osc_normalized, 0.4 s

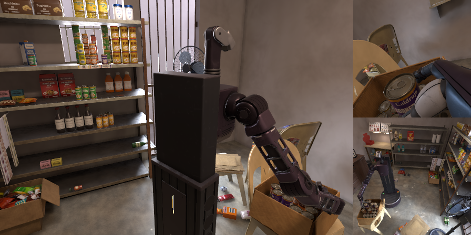R 474 -323 680, 33 82 -46, 93 -38 0, 77, tips 12 -6 105, 20 84 106, 5 85 105, -9 34 56, -18 33 50. Base. Camera -618 -487 1348, 67 68 -30, 71 -70 -1

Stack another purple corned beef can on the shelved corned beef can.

[0.010, 0.016, 0.001, 0.000, 0.000, 0.000, -0.56, 0.001, 0.032, 0.001, 0.000, 0.000, 0.000, 0.000, -0.029, 0.000, 0.000, 0.000, 0.000, 0.000, 0.000, 0.000, 0.000, 0.000, 0.000]
